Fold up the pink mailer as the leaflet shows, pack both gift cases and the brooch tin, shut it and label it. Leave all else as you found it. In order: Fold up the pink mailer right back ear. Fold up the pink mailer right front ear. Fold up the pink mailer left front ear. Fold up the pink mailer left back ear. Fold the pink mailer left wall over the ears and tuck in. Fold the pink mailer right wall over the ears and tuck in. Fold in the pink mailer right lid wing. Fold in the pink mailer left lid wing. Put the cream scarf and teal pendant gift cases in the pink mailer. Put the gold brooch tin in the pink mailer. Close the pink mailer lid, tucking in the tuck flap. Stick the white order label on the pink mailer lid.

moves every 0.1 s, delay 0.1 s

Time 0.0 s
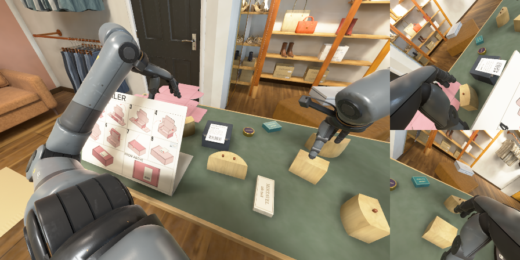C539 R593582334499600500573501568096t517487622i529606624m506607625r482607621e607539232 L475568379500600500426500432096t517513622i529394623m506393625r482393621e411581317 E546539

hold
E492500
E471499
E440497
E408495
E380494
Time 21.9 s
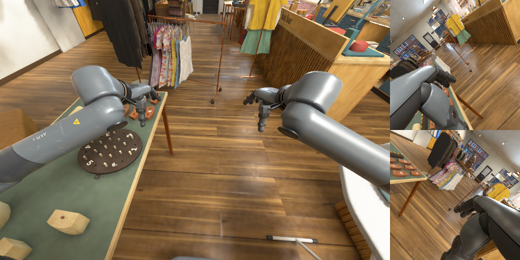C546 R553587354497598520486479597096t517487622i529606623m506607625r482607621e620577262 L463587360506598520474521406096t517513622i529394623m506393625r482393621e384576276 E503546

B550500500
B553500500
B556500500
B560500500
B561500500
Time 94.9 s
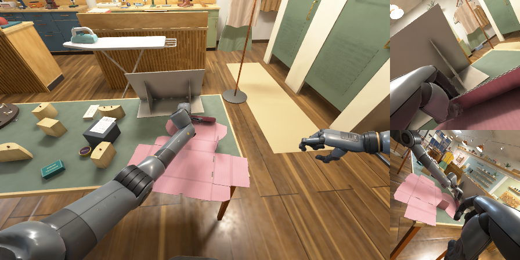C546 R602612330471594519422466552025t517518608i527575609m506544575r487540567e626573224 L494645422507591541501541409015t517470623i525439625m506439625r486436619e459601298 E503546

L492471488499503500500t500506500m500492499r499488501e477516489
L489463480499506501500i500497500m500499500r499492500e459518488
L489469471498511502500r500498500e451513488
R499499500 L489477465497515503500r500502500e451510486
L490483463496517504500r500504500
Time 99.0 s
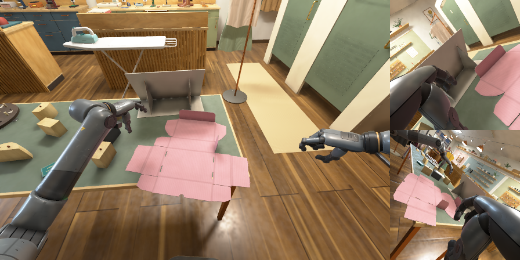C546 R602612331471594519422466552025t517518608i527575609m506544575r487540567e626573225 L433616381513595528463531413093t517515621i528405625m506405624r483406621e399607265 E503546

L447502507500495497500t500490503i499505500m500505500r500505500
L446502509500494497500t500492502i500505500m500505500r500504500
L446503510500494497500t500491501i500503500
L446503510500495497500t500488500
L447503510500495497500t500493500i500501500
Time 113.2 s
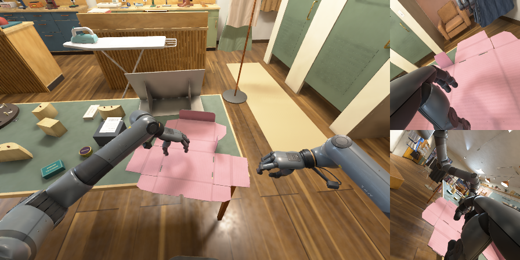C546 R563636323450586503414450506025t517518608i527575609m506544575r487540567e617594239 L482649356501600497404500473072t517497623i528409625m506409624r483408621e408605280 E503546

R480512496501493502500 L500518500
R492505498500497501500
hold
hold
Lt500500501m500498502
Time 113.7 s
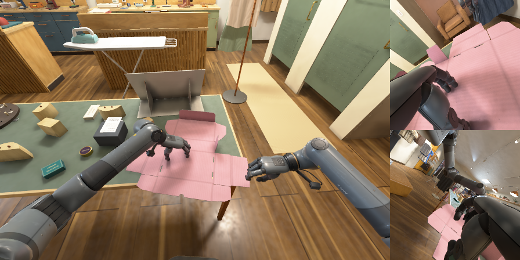C546 R556641322447585499415447498025t517518608i527575609m506544575r487540567e614598242 L482654357502600498404501473072t517498623i528409625m506410624r483408621e409606280 E503546

hold
hold
Lt499501500m500497501
hold
R500500501 Lm500496501
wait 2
L504505499498498501500m500495501
L509505498498496501500
L512505497499495501500
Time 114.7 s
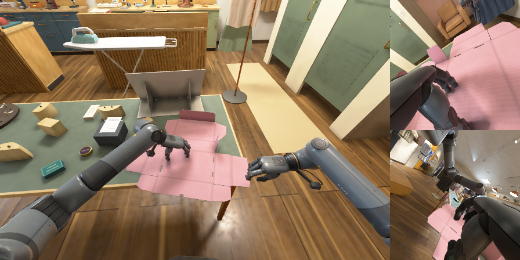C546 R556640322447585499415447498025t517518608i527575609m506544575r487540567e615597242 L483654357502600498404501471072t516498624i528409625m506412624r483408621e409606280 E503546

R501500501 L513506496499495501500m500492501
L513506496498495501500t501499500
L513506496498495501500m500491501
L513506496498495501500m500491501
L513506496498495501500m500491501
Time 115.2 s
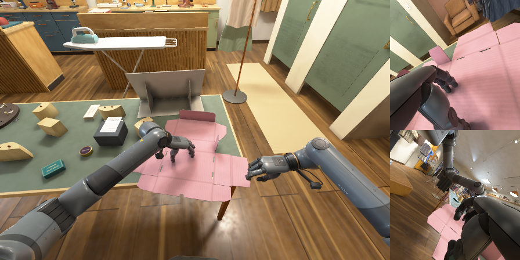C546 R556640322447585499415447498025t517518608i527575609m506544575r487540567e615597242 L490654355502600498408502461073t516499624i528409625m506410624r483408621e412609279 E503546

L513506496498495501500m500491501
L513506496498496501500t501498500m500491501
L509506497498498501500m500491501
L504506498498499501500
hold
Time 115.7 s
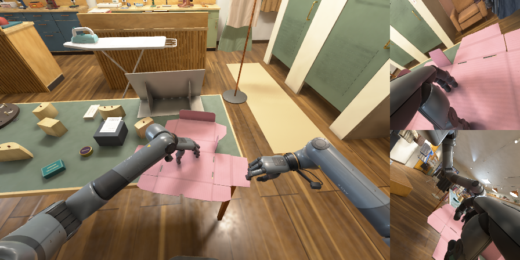C546 R556640322447585499415447498025t517518608i527575609m506544575r487540567e615597242 L495654354502600498411501454073t517498624i528409625m506408624r483408621e414611278 E503546

hold
R490503496500503500500e502498494 L501510499
R479506492500505500500 L501513499m500493501
R475507490500506500500 L500514498t500498500
R475508491500507500500
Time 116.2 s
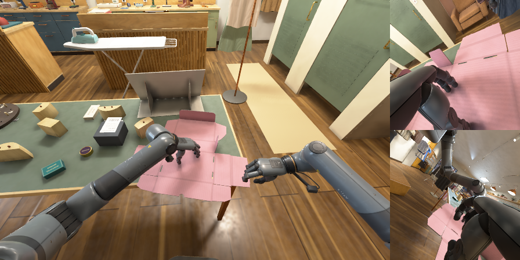C546 R550642320447585502415447502025t517518608i527575609m506544575r487540567e615598238 L495654355502600499411502454074t517499623i528409625m506409624r483408621e415611279 E503546

R475508492500507500500
R476507492500506500500
R478509493500506501500
R481513494500505501500
R489517497 Lt500497500
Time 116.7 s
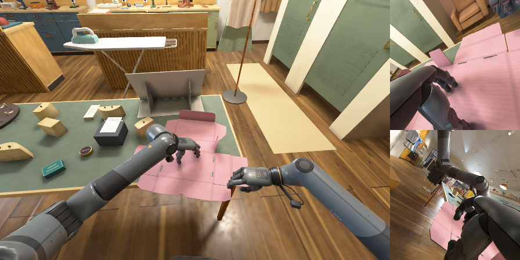C546 R537646315447585508416447512025t517518608i527575609m506544575r487540567e613601231 L495654355502600499411502454074t517499623i528409625m506409624r483408621e415611279 E503546

R495519501500501500500
R499521503
R499521503 Lm500492502
R495518503e496505505
R491513503 Lt500496501
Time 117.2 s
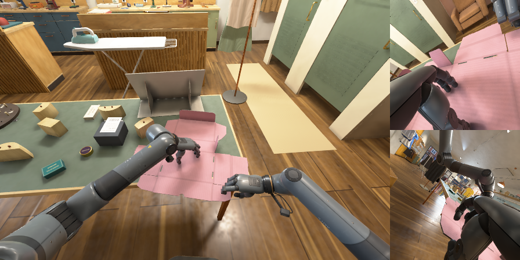C546 R535656314448585509416447513025t517518608i527575609m506544575r487540567e610604231 L495654355502600499411502454074t517499623i528409625m506408624r483408621e415611279 E503546

R488507504
R486503504
R485501504
R486500504
R491500503
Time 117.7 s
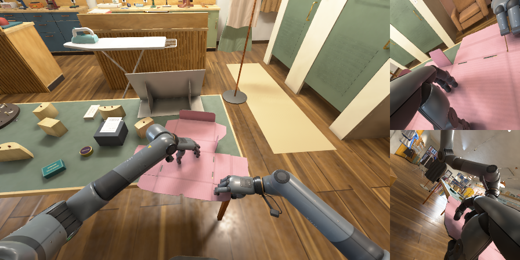C546 R527659315448585509416447513025t517518608i527575609m506544575r487540567e607607235 L495654355502600499411502454073t517498623i528409625m506408625r483408621e415611279 E503546

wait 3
Rt501500500
hold
R501502503 Lm500491501
R501502504 Lt500496501
hold
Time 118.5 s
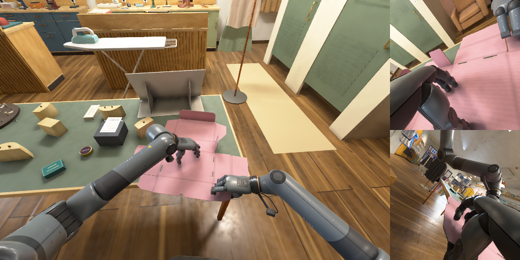C546 R526659316448585509416447513025t518518608i527575609m506544575r487540567e607607235 L495654355502600499411502454073t517498624i528409625m506408625r483408621e415611279 E503546

hold
hold
R499487502 Lt500497500i500501500m500498500
R498474502 Lt500494500i500503500m500502500
R493470503t499500500 Lt500492500i500504500
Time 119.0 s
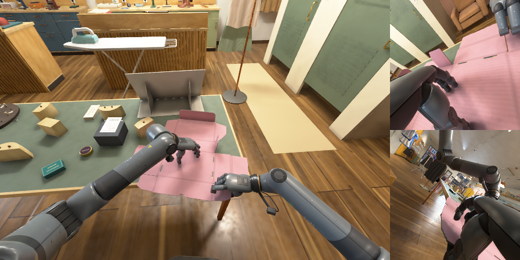C546 R525653316448585509416447513025t518518608i527575609m506544575r487540567e608606235 L495654355502600499411501454073t517499624i528410625m506409624r483408621e415611279 E503546

R486472504
R478477505 Lt500493500i500501500
R473484506t500500499 L499513498t500494500m500500501
R470493507499500497500 Lt500495500
R468502506499500494500 Lt500496501i500499500
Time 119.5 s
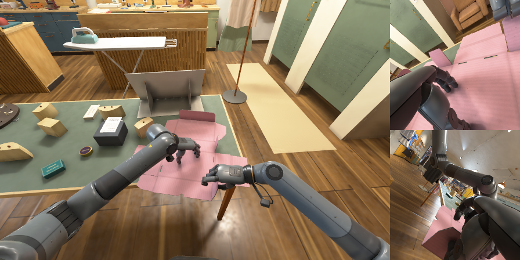C546 R513642318449586508415449514026t517517607i527575609m506544575r487540567e608606241 L495654355502600499411501454073t517500623i527411625m506410623r483408621e415611279 E503546

R469510506499500493500
R473517506499500492500t500501500 Lm500499501
R478524505499500492500 Lt500497500
R484527504499501493500
R492518503500501496500
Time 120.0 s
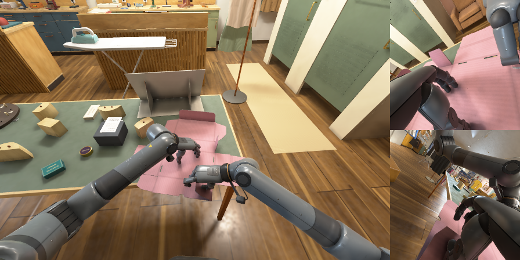C546 R500652320462592506409461515025t517518607i527575609m506544575r487540567e600611251 L495654355502600499411501454073t517500623i527411625m506410623r483408621e415611279 E503546

R498504501
R503486500 Li500499500
R509470501499500500500 L499509498
R519465500499500499500t500499501 L499491498
R527469497499500497500 L498470497
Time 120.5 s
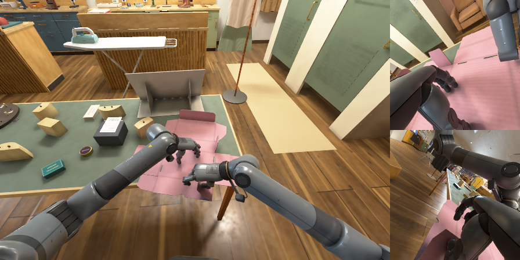C546 R504642319464593506408464515025t517518607i527575609m506544575r487540567e605607251 L495653353502600497411500454073t517498623i528410625m506408624r483408621e414610278 E503546

R532474495499499496500 L495454497500501499500t500500501i500499500
R533476496499499495500 L489454491501502498500t500501500
R523474508499500495500 L478467485503506494500
R511472524499500495500 L468482480504509490500
R506481540499500493500 L461491476504510487500
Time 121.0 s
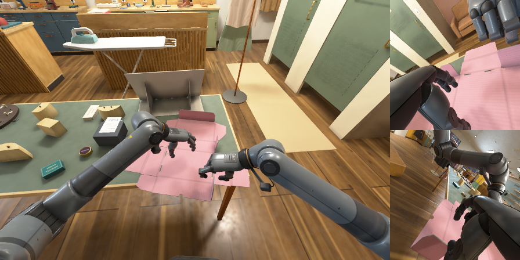C546 R517628322472596505405472515025t517517608i527575609m506544575r487540567e612597253 L486634348510599501408510462073t517498623i528409625m506409624r483408621e403606273 E503546

R508492550499500491500 L458495474505511487500
R510498553499500491500 L458496473505511487500e477495454
R511500552499500491500 L458496472505511487500e484497456
R511500552499500491500 L458496472505511487500
R510500553499501491500 L460496474504511488500
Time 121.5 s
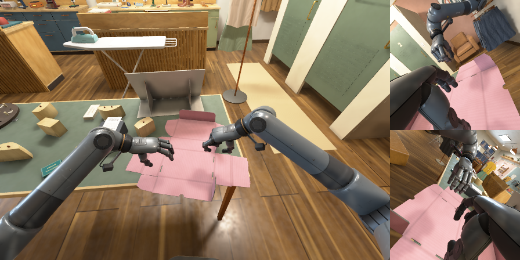C546 R523626350489599501402488515025t517517608i527575609m506544575r487540567e603592277 L464630333535593506408536483073t517498623i528409625m506409624r483408621e391604248 E503546

R510499553499501491500 L475498485502507492500
R510499549500500491500 L491500495
R507500530
R503501510
hold
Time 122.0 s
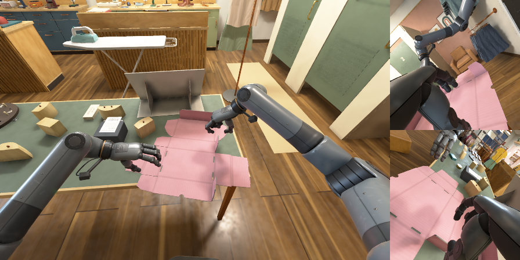C546 R528626369500600500401500516025t517517608i527575609m506544575r487540567e593585290 L458629329542591505410542489073t517498623i528409625m506409624r483408621e390603243 E503546

hold
hold
hold
L500502501
R500500499 L500502501
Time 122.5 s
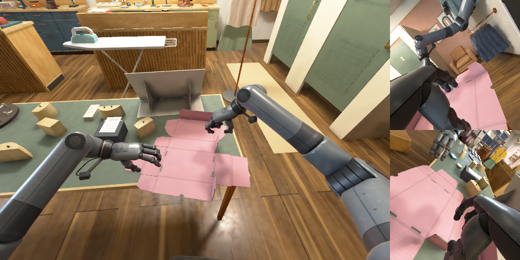C546 R528626369500600501401500516025t517517608i527575609m506544575r487540567e594585290 L458629329542591505410542489073t517498623i528409625m506409624r483408621e390603243 E503546

hold
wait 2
Ri500501502
Rt500496507i500508509m500501511
Rt500486514i501519514m500510531
Rt500475513i502524511m500538545
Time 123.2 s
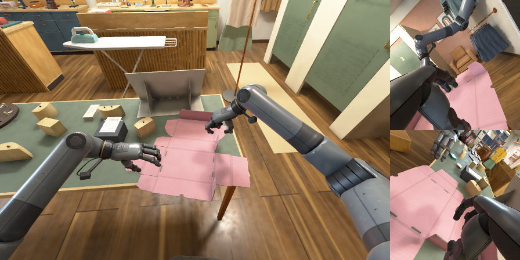C546 R528626369500600501401500516031t517515613i527581617m506543583r487540567e594586290 L458630330542591505410542489073t517498623i528409625m506409624r483408621e390603244 E503546

Rt500477506i502518505m500559535
Rm500543517
Ri500504499m500525501
Rt500496499i500503499m500512499
Rm500508499
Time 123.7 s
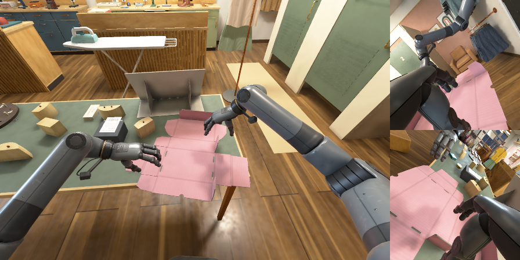C546 R528626369500600501401500516096t517489622i529604624m506601625r487540567e594586290 L458630330542591505410542489073t517498623i528409625m506409624r483408621e391603244 E503546

R500501500t500508502i499494501m500496500
R500508501501500499500t500515502i499487501m500488500
R500516502502500499500t500517501i499486501m500488500
R500519503503500500500t500512500i499488500m500488500
R500518504503500500500t500510500i499488500m500488500
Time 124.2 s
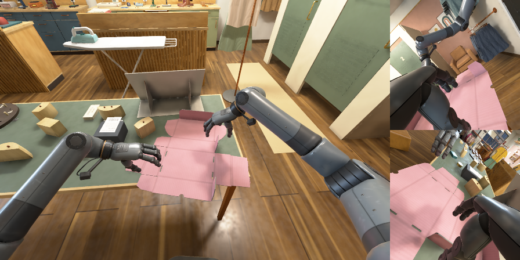C546 R528631370500600502401500516073t517504624i528592625m506594625r487540567e593588290 L458630330542591505410542489073t517498623i528409625m506409624r483408621e391604244 E503546

R500515502t500512500i499489500m500488500
R500513501501500499500t500513500i499489500m500488500
R500511500t500505500i500498500
R500509500t500505499i500496499m500497499r500500499
R500509500t500499500i500497500m500498500r500501500
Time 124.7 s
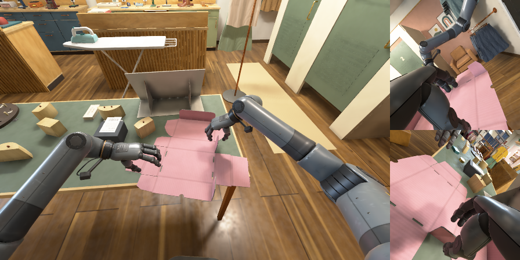C546 R528638371501600505401501516043t517518624i526578625m506577625r487540567e592590289 L458630330542591505410542489073t517498623i528409625m506409624r483408621e391603244 E503546

R500509500t500503500i500495500m500496500r500500501
R500509500t501509499i500496500m500494499r500500499
R501509500t500501500i500498500m500498500r500499500
R501509500t500505499i500497499m500497499r500500499
R500509500t499497500i500501500m500501500r500500501
